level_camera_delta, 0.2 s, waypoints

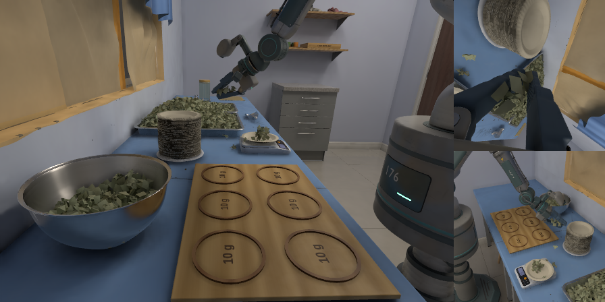R -32 104 928, -69 59 42, -50 -81 31, 9. Base. Camera 342, 1 33 94, 100 -3 0

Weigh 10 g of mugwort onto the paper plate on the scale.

R543520538500510500501 B500500500
